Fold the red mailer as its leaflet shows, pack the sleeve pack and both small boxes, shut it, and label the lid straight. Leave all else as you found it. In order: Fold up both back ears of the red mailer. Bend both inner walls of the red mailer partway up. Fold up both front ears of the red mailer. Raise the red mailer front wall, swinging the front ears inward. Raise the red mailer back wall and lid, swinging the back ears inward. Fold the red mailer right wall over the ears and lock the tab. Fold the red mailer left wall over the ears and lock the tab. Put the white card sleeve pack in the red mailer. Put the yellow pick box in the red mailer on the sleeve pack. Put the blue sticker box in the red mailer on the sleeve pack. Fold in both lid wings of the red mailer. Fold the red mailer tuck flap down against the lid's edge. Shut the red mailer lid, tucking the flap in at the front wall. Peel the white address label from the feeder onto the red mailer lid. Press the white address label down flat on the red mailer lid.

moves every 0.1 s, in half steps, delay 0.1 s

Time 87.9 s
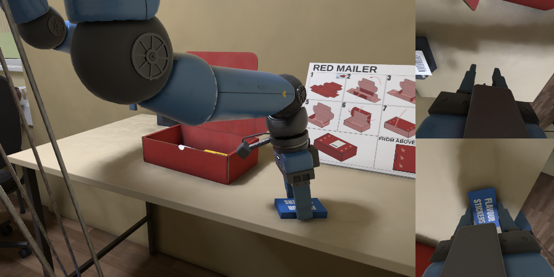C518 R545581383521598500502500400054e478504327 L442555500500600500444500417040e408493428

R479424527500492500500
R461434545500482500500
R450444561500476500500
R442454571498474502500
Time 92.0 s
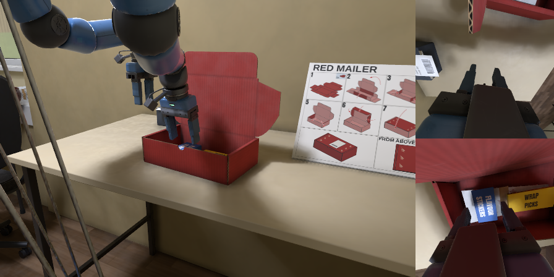C518 R483567457512598517583500445070e477494369 L448548498500600500444500417040e410492428

R545438461494464496500 L556446485
R565454448492444494497 L552450487
R577462440490434492500 L532468493
R580466436490432492497
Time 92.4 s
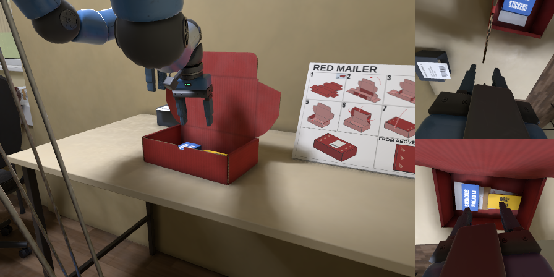C518 R494554448509598517596495474064e480498360 L459537495500600500444500417040e416490429

R582468434490432492500
R580470434490434492497
R579470440490434492500
R575472444490432492497
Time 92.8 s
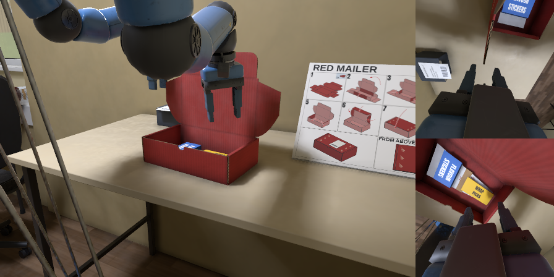C518 R512547434507599514596490525058e484501351 L460537495500600500444500417040e416489429

R573474452490432492500
R569476458490434492497
R565478466490438492500
R563480476490446494497
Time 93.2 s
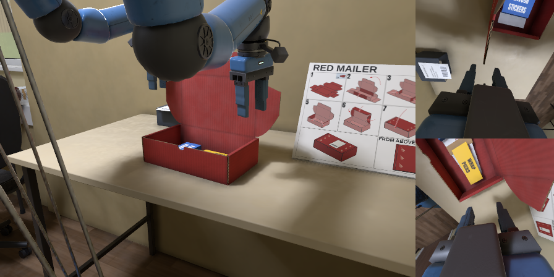C518 R526542425506599511576489565052e488501348 L460537495500600500444500417040e416489429

R576480498490466500500
R587482522490488504497
R579488552488498506500
R564494570490500506497
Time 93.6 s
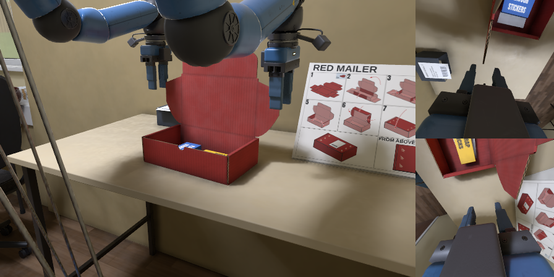C518 R544537425503600504556495583046e497497356 L459537495500600500444500417040e416489429

R535498551494502504500
R508498518498502500497
R496498500
hold
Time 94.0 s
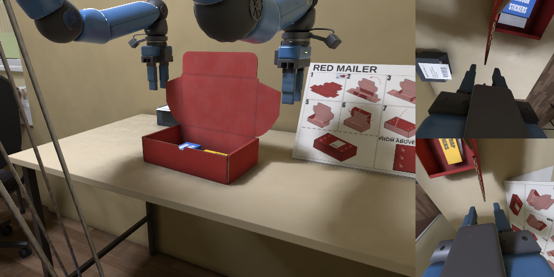C518 R551537434500600499556501583040e506489369 L460537496500600500444499417040e416489429

hold
hold
hold
L502500502
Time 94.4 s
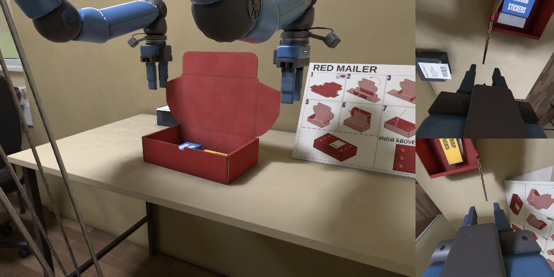C518 R551537433500600500556500583040e506489368 L460537495500600500444500417040e416489429

L502500500
hold
hold
hold
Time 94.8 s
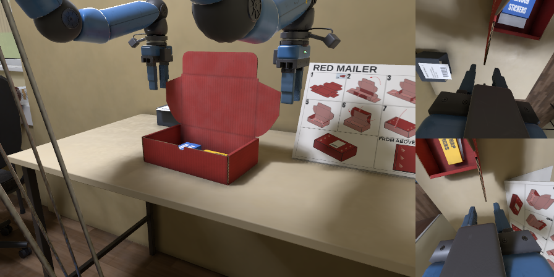C518 R551537434500600500556500583040e506489368 L460537495500600500444500417040e416489429

R482500512 L518498488
R463500525 L537498477
R455500531 L543500471
R459500527 L539500473
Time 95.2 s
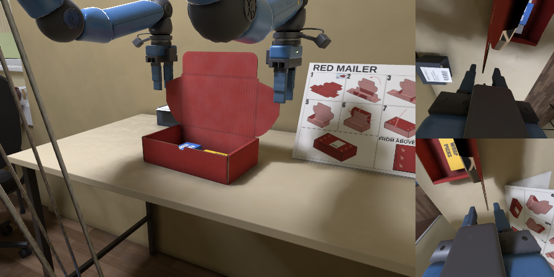C518 R546537437500600500556500583040e504489369 L465537492500600500444500417040e418489428

R474498517 L524498483
hold
L500500500500500498500
R500500498500500502496 L500500500500500498496
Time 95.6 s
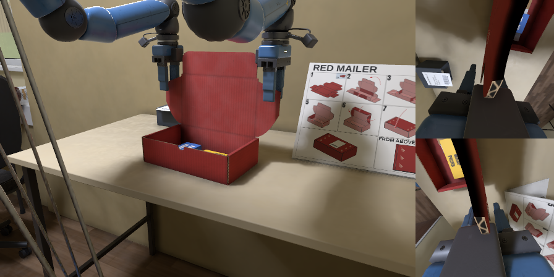C518 R541537440501600500556500583040e502489371 L469537489500600500444500417040e420489427

hold
R500500500
R500500500500500500496 L500500500500500500496
hold
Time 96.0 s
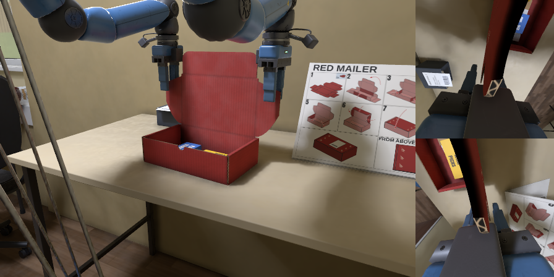C518 R541537440500600500556500583036e502489371 L469537489500600500444500417036e420489427

R500498500500500500496 L500498500500500500496
hold
R500500500500500500496 L498500500500500500496
hold
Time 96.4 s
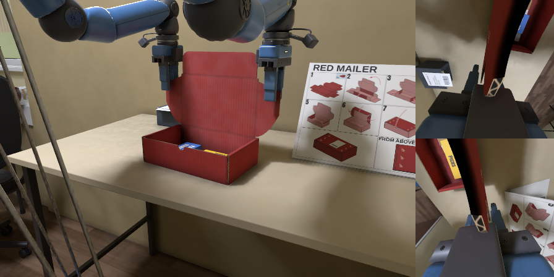C518 R541537440500600500556500583029e503489371 L469537489500600500444500417028e420489427

R500500500500500500496 L500500498500500500496
hold
R498498498500500500496 L500498500500500500496
hold
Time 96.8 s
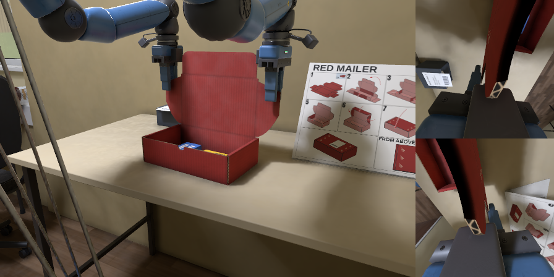C518 R541537440500600500556501583017e503489371 L469537489500600500444500417016e420489427

R500500500500500500496 L500498500500500500496
R500500500
R500498500502500500497 L500500500500500500497
hold
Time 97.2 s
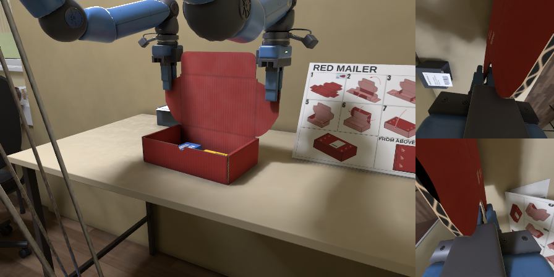C518 R541537440500600500556500583009e503489371 L469537489500600500444500417008e420489427

R500500498500500500497 L500500498500500500497
hold
R500500500
hold
R500500500500500500497
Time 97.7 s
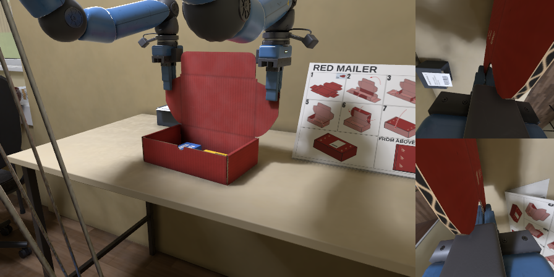C518 R541537440500600500556500583006e502489371 L469537489500600500444500417007e420489427

hold
hold
R496500494500516498500 L496500494502486500500
R492500488502530498500 L492500488502470498500
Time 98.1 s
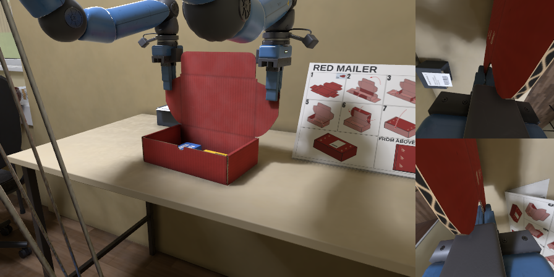C518 R541537440500600500556500583006e502489371 L469537489500600500444500417007e420489427

R488500486504534498500 L492500484502464498500
R486500484504536498500 L492500482504464498500
R484502486504536498500 L492500480504466496500
R484502486506534498500 L494500480504466496500
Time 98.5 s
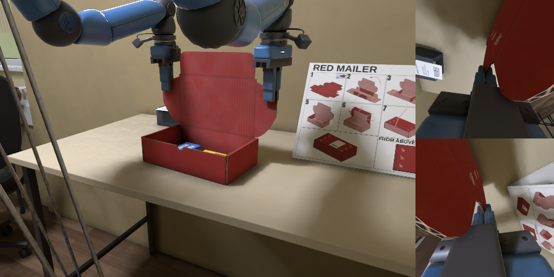C518 R539537437502600502575497566006e500492367 L468537486502600502466503406007e417492423

R484502486506534498500 L496502480504464496500
R482504488506536500500 L495502478504464494500
R480504488508536500500 L497504476504464494500
R480506488508536498500 L497504478504464494500
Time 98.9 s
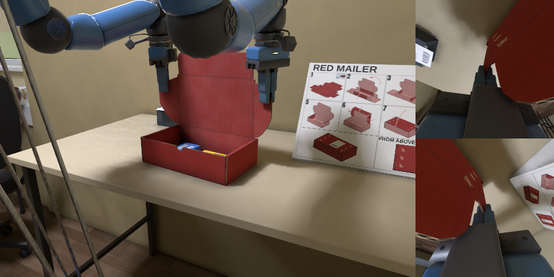C518 R536537435504600506590494544006e496495362 L466537482504600506492507401007e414495418

R480506490508534498500 L499504478504466492500
R478506491510534500500 L499506478504466492500
R478508493510534500500 L501506476504466490500
R478508493510534500500 L501508476506466490500
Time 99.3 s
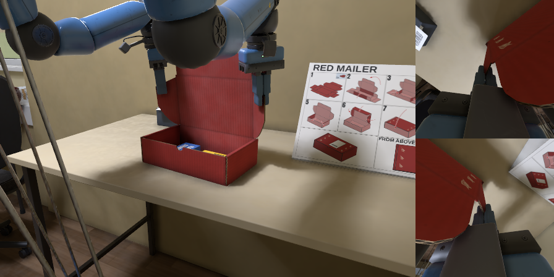C518 R532538432508599511598490518006e492498356 L465538478508599511519510402007e410498412

R478510495512534500500 L503508478504466490500
R478510495512534500500 L503510478504466488500
R478512497512534502500 L505510478504466488500
R478512497514534502500 L505512478504466488500
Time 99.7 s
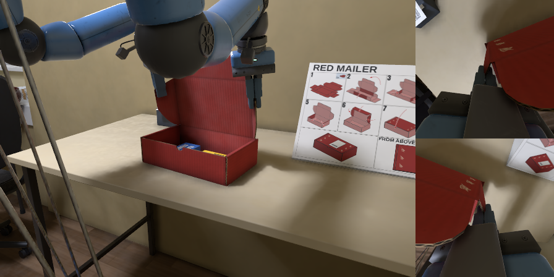C518 R528539430512598517599489494006e488501350 L465539474512598517541510410007e405501406

R480512498514532502500 L506512480504466486500
R480514498514532502500 L506512482504466486500
R480514500516534504500 L506514482504468486500
R480514500516532504500 L508514482504468484500
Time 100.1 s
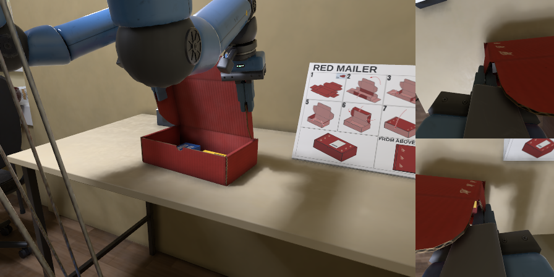C518 R523541429517595525593492465006e484503343 L466541469517595525567507426007e401503399

R482514500516532504500 L510514484502468484500
R482516502516532504500 L510514484502468484500
R482516502516532506500 L508516486502468482500
R484518502518530504500 L508516486504470480500
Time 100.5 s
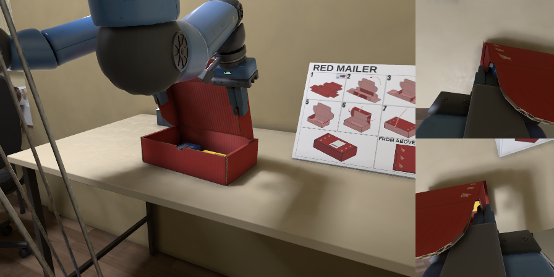C518 R519543429522592532582501442006e481504336 L467543465522592532584499445007e396504394

R486524496522518495500 L502524486513482480500
R488532488526504485500 L494532484524496481500
R490536484527494479500 L488536484528504485500
R492536482525490475500 L488536486532508487500
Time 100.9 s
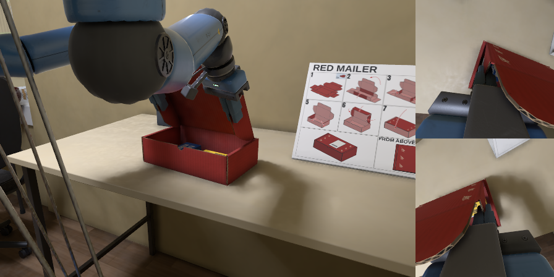C518 R516547428531584544573509432006e477504325 L467547461530584545590491457007e387504386

R496536484523490473500 L488536488534510489500
R498536486521490473500 L488536490534512489500
R498536488521490471500 L488538494534510489500
R498536490521490471500 L490538494534510491500
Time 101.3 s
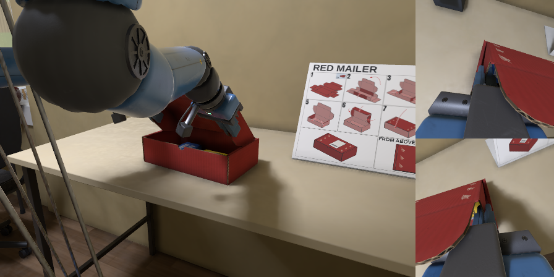C518 R515554424542568560579506439006e474503311 L464554459541567562586494449007e375503378

R498532492519492476500 L494532496530508493500
R500526494515494480500 L496528496524506493500
R500522496512494482500 L496522498520506496500
R500506498500496494500 L498508500506504502500
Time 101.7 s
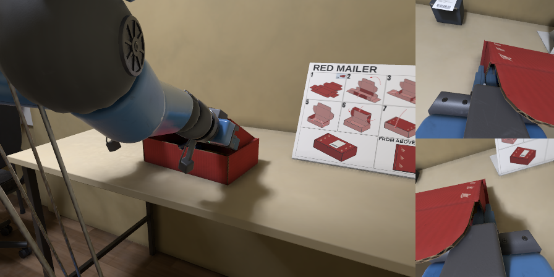C518 R515561422550549572583499444006e475502307 L462561458549549573583501444007e371502376

R500496498486500506500 L496498500488500510500
R504486502480502512518 L498486504480500514518
R504476506478500515500 L502476506478500515500
R502476504480500514500 L502476504480500512500
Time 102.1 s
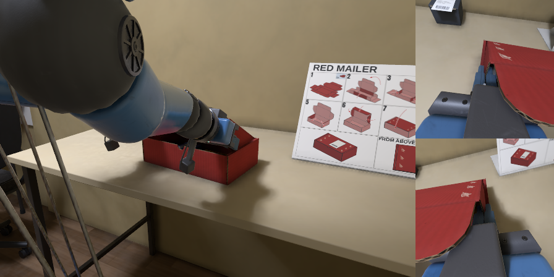C518 R515560422548553570583497445006e474502307 L462560459547553570582503442007e371502376

R502482502486500510500 L502482502486500510500
R496482494492498506500 L498484492492500506500
R488476482 L490478480
R477464467 L477464467
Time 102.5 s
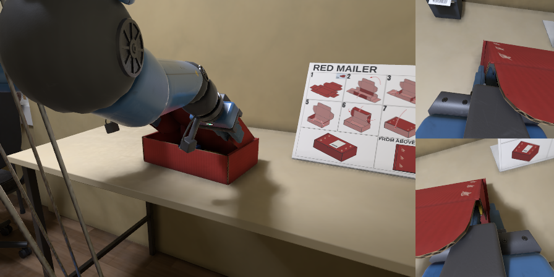C518 R515555422543564564584497446024e474502308 L462555459543564564582503442007e373502376

R467452453 L467450453
R471456457 L469456457
R485478478 L485478478
hold
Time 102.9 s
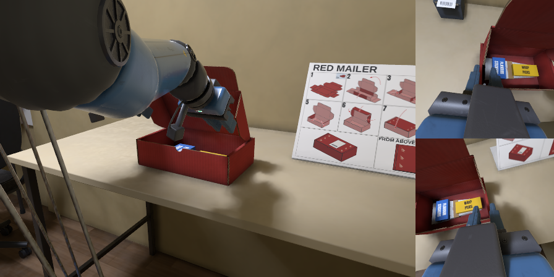C518 R509547414543564564584498446024e474500298 L456547450543564564582503442025e363500372

hold
hold
hold
hold
